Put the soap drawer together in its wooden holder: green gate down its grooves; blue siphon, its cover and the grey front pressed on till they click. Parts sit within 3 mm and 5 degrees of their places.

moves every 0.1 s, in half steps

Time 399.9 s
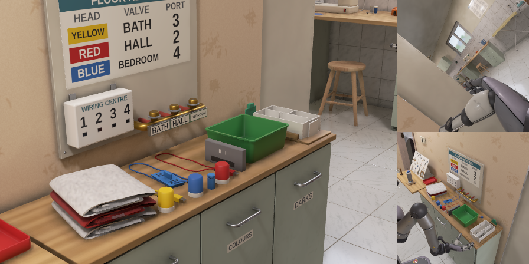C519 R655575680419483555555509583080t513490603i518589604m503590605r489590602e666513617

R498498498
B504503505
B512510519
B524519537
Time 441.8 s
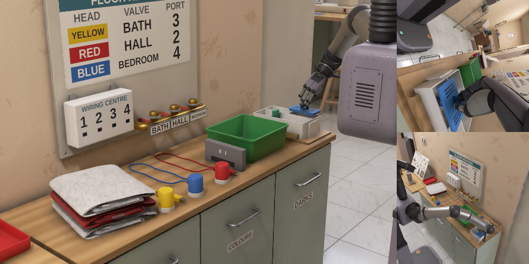C519 R591631705466592518445496416001t513533604i516547606m504546605r491534555e620552655

R501510496498494502500
R499514496
R499512496
R498512498
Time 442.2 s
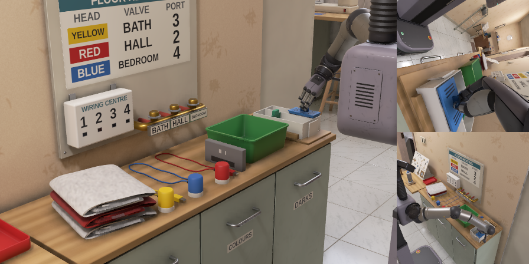C519 R591633704465592516447495415001t513533604i516547606m504546605r491534555e619555655

R498512498
R500512498
R500510498
R498510500
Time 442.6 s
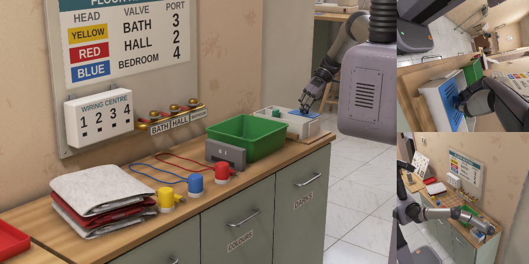C519 R591635704465592516448495415001t513533604i516547606m504546605r491534555e619557656

R498516500
R496520499
R496524499t498501500m499500500
R496524501
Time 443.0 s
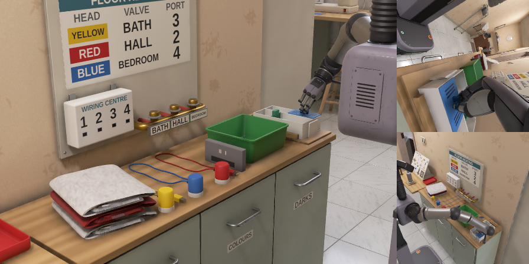C519 R591635704464592516448495415001t512532605i516547606m503546605r491534555e619558656

R496520501
R500512502t499505499
R502502502t499508498
R502496502t500510497
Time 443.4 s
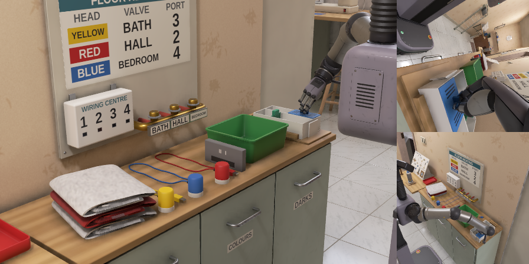C519 R591635704465592516447495415002t512532605i515547606m503546605r491534555e619558656

R500492500
Rt499501499m501499500
Rt499501499m502497499
Rt499502498m502496498
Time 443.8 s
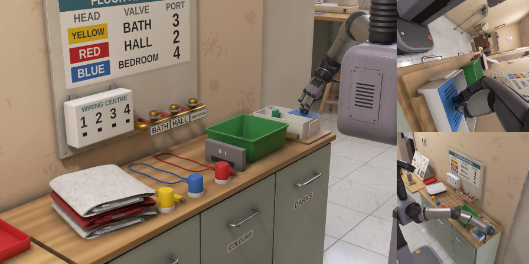C519 R591635704465592516447495415003t512530605i516546606m504546605r491534555e619557656

Rt499505498m501495499
Rt499508497i500495498m500496498
Rt500511497m498497498
hold
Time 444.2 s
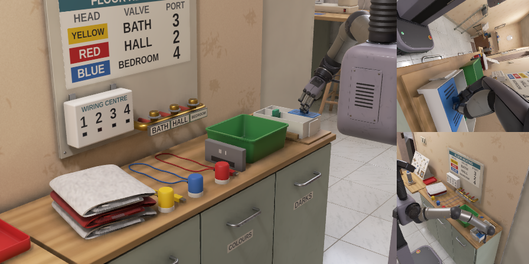C519 R591634704465592516447495415002t512531604i516546606m504545605r491534555e619556656

hold
Rt499501500i500497499m501500500
R500498498t500499500i500499500
Rt500499500i500501500m501501500
R499496496500500498500t500498500i499502500m500502500
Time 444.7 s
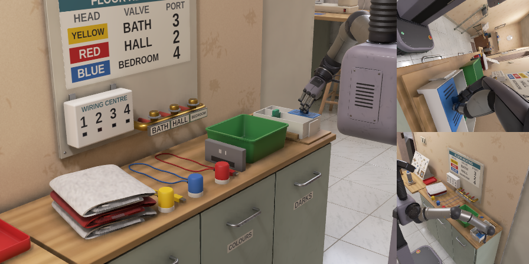C519 R591634704465592516447495415004t512529605i515547606m504546605r491534555e619556656

R495484493497500495500t500497500i499503500m499503500
R486470484493502491500t500495500i499506500m499506500
R465458466490502484500t501488499i501513499m500513500
R444454445487504480500t501489499i503511499m501512500
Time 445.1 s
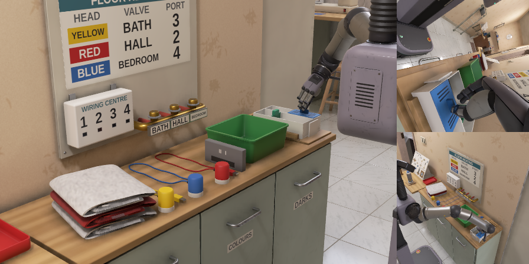C519 R589631703469594514447495416018t512523605i515554606m503553605r491534555e617553655

R423456423484504475500m502508500
R411462407482506471500t500498500i503503500
R400470398480506471500i503501500
R397478393482506471500t500501500
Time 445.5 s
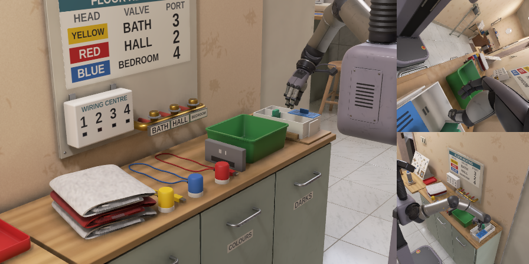C519 R576625689483598506444495418032t513516604i519561605m505561605r491534555e605541649

R395486391482506473500
R395492391482506473500
R395496391482506473500
R393498391482504475500
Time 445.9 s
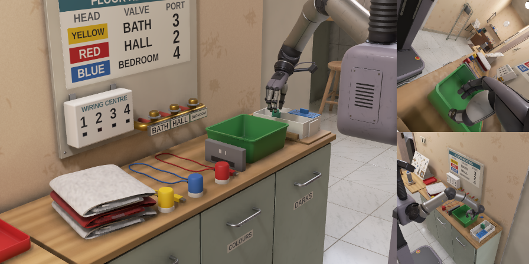C519 R560624672498600496440496420032t513517604i520561605m505561605r491534555e591536640

R393502391482504475500e427506448
R393504391482504475500e431514451
R393508393482506473500
R393510393482506473500
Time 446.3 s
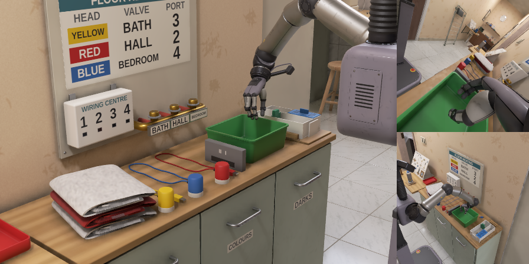C519 R543624655513598486438497422032t513517604i520561605m505561605r491534555e579537631

R395514391482506473500
R395516393480506473500
R404520400480506473500e450562470
R414524412482506475500e460568482
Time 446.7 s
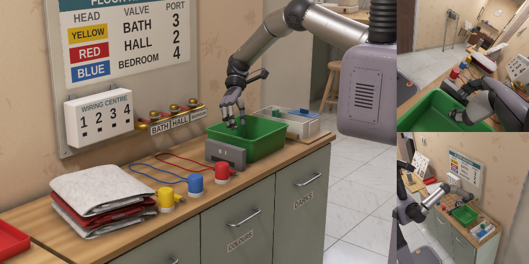C519 R529626640525594477435499424032t513517604i520561605m505561605r491534555e568545624

R437524434485504478500
R458520457489504482500
R477514476492504489500
hold
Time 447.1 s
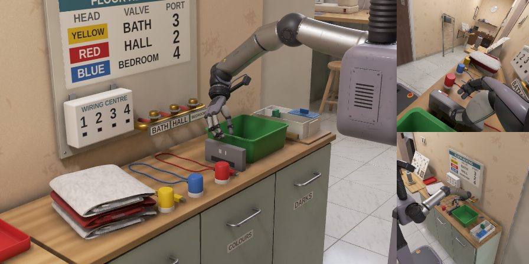C519 R519630630537587468433501426032t513517604i520561605m505561605r491534555e564554623

hold
hold
hold
R500510498
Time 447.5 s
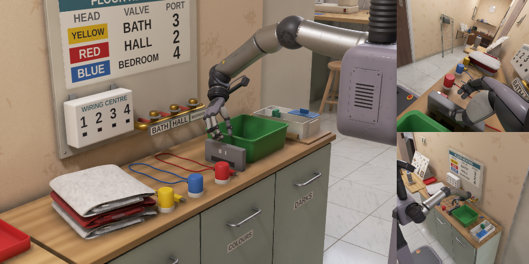C519 R518631629537587467433500426032t513517604i520561605m505561605r491534555e564556623

R500520498
R502530498
R502534498
R502530498
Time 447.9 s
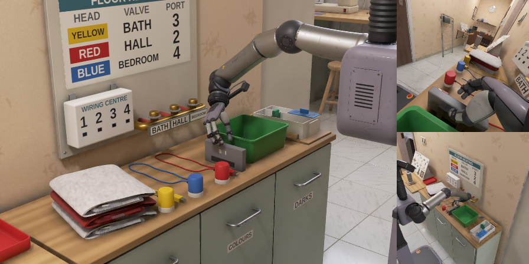C519 R519635629537587467433500426032t513517604i520561605m505561605r491534555e564559623

R500526498
hold
hold
hold
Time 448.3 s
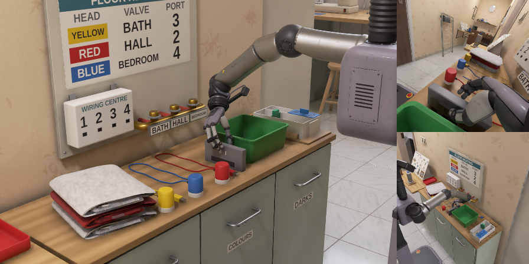C519 R518638629537587467433500426032t513517604i520561605m505561605r491534555e564561623

hold
Rt501505500i498494500m499494500
Rt501510500i498491500m499491500
Ri498491500
hold
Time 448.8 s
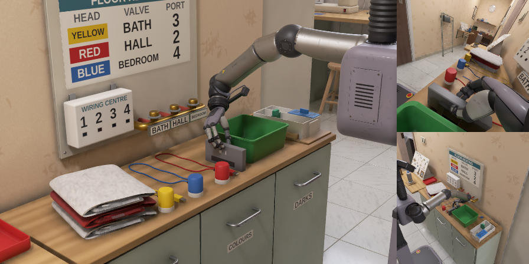C519 R518638629537587467433500426017t514524605i518554605m504554606r491534555e564561623

Rt500505500i500496500m499497500
Rt500508499i500494499m499496499
Rt500511499i500492499m499495499
Rt501513498i499491498m500495498
R502500498t501515496i499490497m501494497
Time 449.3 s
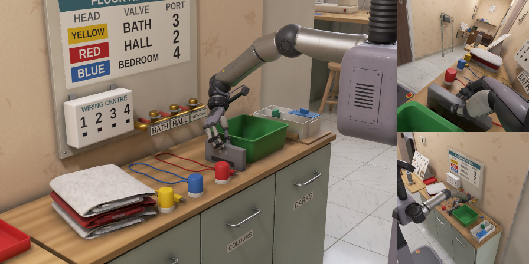C519 R518638629537587467433500426015t513525606i518552606m503553606r491534555e564561623

Rt501517495i499490496
hold
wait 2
R500484498
R500464498
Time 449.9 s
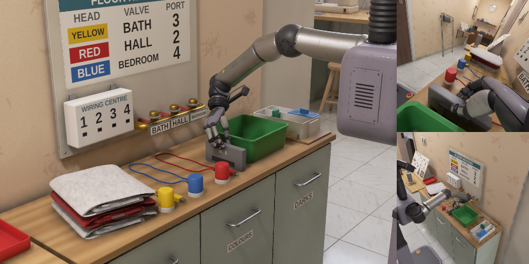C519 R519638629537587467433501426014t513526606i517553606m503553605r491534555e564561623

R500440498
R501422496
R501410496500498500500
R502406498500494500500
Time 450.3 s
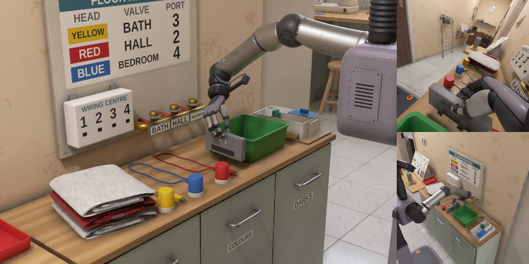C519 R519627629537587467433500426014t513526606i517553606m503553605r491534555e564553622

R513408508500482500500e512454498
R530414519500470500500
R549426534500458500500
R566442545500452500500
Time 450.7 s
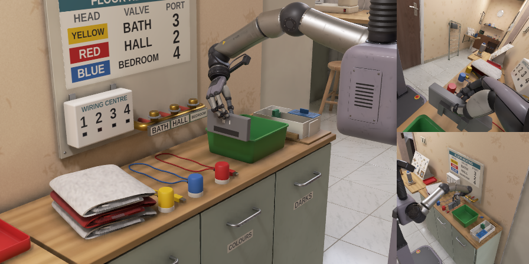C519 R522614632541587472443500418014t513525606i517553606m503553605r491534555e566546621

R581458555500450500500
R590472562500448498500
R597482565498448498500
R601490570500448498500
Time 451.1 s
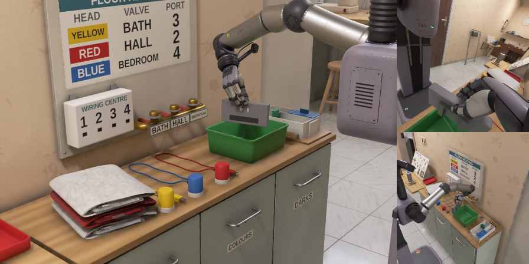C519 R536608642547587485468500405014t513525606i517552606m503553605r491534555e569544624

R603496570500448498500
R604500573500446498500e509494507
R606506573500446500500e499498496
R608508575500446500500e492502489
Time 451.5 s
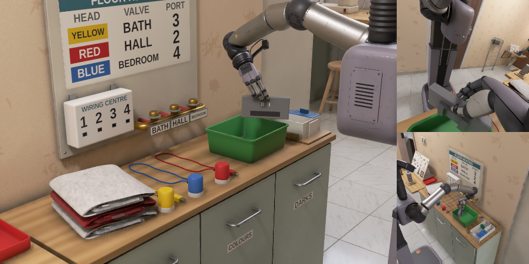C519 R552608654550587499496500400014t513525606i517552606m503553605r491534555e570543625

R610512574500448500500e487504482
R608514573500448498500e486508486
R608518573500446498500e482514483
R606520573500446498500e479522481
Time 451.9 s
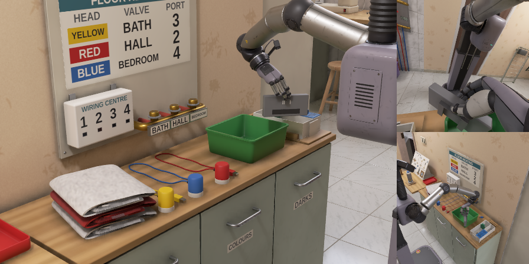C519 R569611667548587512524500403014t513525606i517552606m503553605r491534555e568544623

R606522573502446498500e477528480
R603524570502446500500e479528481
R599526566502446500500e478532483
R592526561502446500500e478534483
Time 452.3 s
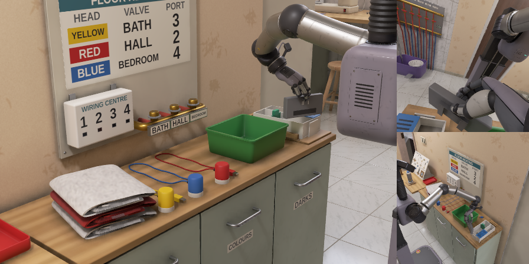C519 R586615679542587525551500414014t513525606i517552606m503553605r491534555e565548621

R577526552502450498500
R562526542502454498500e486526488
R542522527502464498500e486522486
R526516514502472498500e486518484
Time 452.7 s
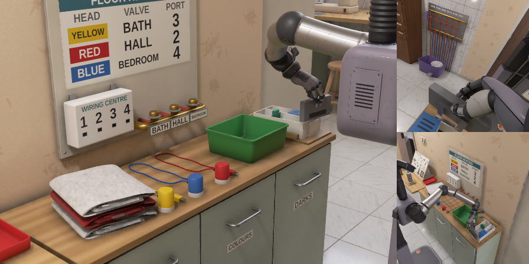C519 R596620687535587535571500430014t513525606i517552606m503553605r491534555e563553619

R513508506e490512486
R506504501500490500500
hold
hold
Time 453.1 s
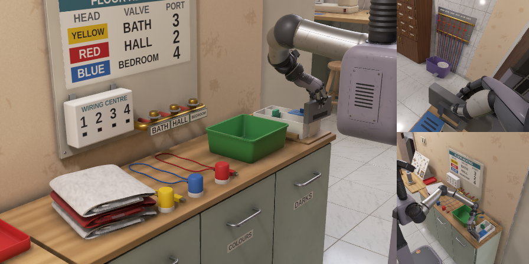C519 R598621688532587538576500435014t513525606i517552606m503553605r491534555e562554617

hold
hold
R499504496506496501500
R501510494508492501500
R501512494508492501500
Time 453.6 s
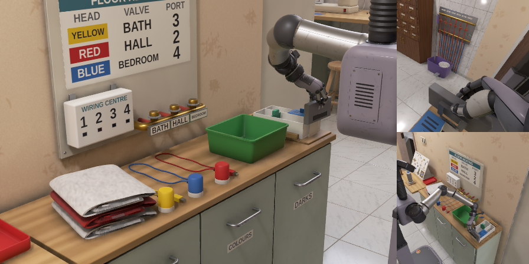C519 R598622688531586540577502437014t513525606i517552606m503553605r491534555e561554616

R501510494
R501510496
R500512498
R500514498
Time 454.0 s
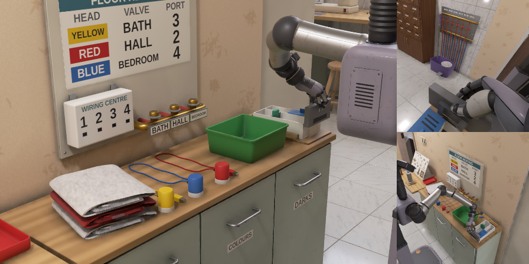C519 R598624687530585542579503438014t513525606i517552606m503553605r491534555e560555615

R500516498
R501520496
R501524496
R500530498
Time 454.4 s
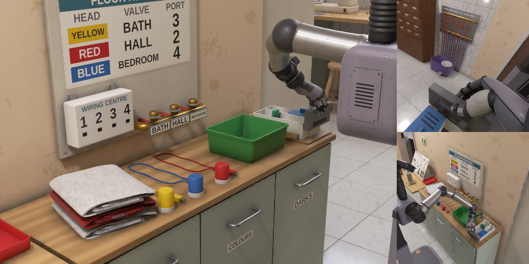C519 R598627687530585542579503438014t513525606i517552606m503553605r491534555e560557616

R500536498
R498536498
R498532498
R500526498
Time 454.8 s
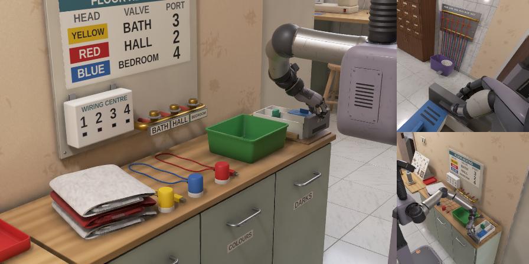C519 R598633687530585542579503438014t513525606i517552606m503553605r491534555e560561617

R500520498
R502516498
R502514500
R502514500
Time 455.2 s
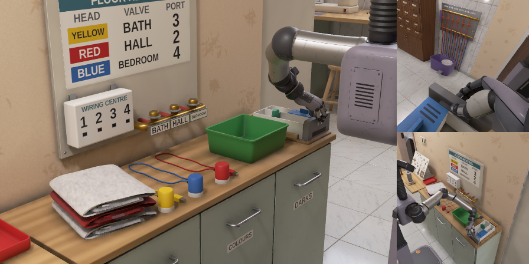C519 R598636687530585543579503438014t514525606i517552606m503552605r491534555e560562618

R502516502
hold
hold
R502506500t498504498i500498500m500500501
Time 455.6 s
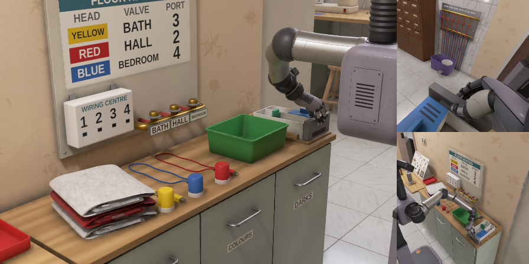C519 R598636687530585543579503439014t514525606i518552606m503552605r491534555e561563618

R500500500t498505496i500497499
R500494498t498507495i500496499
R501490496t498510494i500494498m500498500
Rt498512496i500492498m500497500
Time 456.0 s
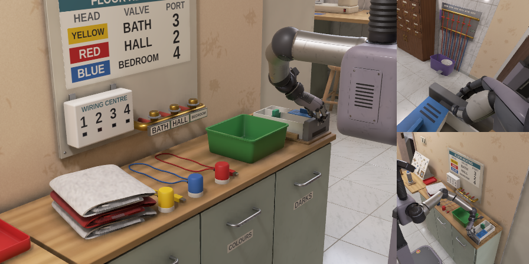C519 R598636687530586542579503438016t513525603i518553606m503553606r491534555e560562618

R499490496t498515497i500491497m500496498
hold
hold
Ri499498500m500499499
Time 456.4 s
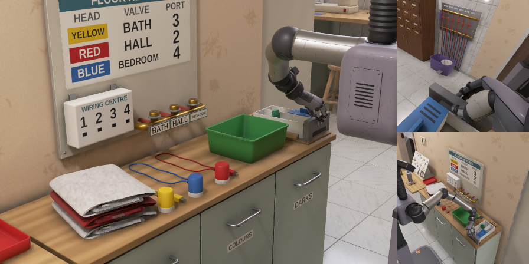C519 R598635687530585542579503438015t512526604i518553606m503554606r491534555e560562617

R501496496i499496499m501498499
Ri499494499m501496498
Ri499490497m501492497
Rt499509497i500493498m500494497
R500500498t500503499i500498499m500499499
Rt500499500i500502500m500502500
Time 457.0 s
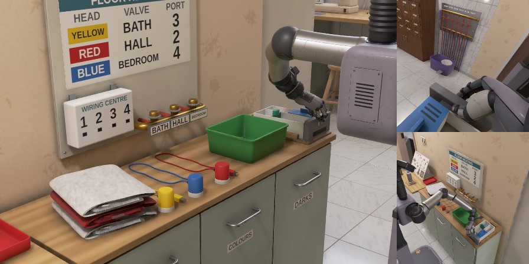C519 R598635687530585542579503438015t512526604i517554606m504554606r491534555e560562617

Rt500498500i500503500m500503501
R500494498t500497500i500504500m499504500
R499480496500502500500t500496500i500505500m499505500
R495460491500506500500t501488500i501511499m500511499
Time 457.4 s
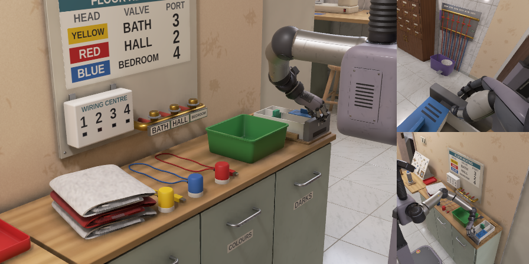C519 R598635687530585542579503438024t511523604i517559606m503559606r491534555e560562617

R489434478500512500500t501485500i502513499m502512499
R483414467500518500500i502509499
R476402456500522500500i502504500
R475404452500526500500t500497500m501501500e503436468
